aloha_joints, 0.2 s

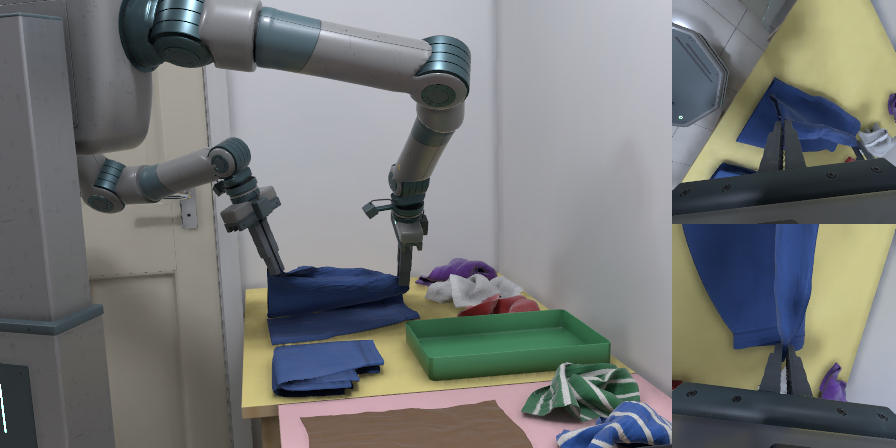R joints 60 70 -101 97 -114 30 -77, 554 -470 840, 36 17 -92, 83 39 40, 8. L joints 44 -6 -87 102 30 -92 -12, 388 -232 895, 21 -25 -94, 91 -30 29, 4. Torso joints 866. Base. Camera -1091 -914 1267, 93 34 -17, 33 -94 -5
[0.763, -0.097, -1.514, 1.780, 0.528, -1.609, -0.212, 0.03, 1.054, 1.224, -1.761, 1.689, -1.992, 0.528, -1.337, 0.07, 0.866, 0.000, 0.000, 0.000]

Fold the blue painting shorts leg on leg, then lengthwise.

[0.739, -0.104, -1.576, 1.761, 0.479, -1.551, -0.244, 0.01, 1.016, 1.240, -1.761, 1.690, -2.031, 0.467, -1.320, 0.05, 0.866, 0.000, 0.000, 0.000]
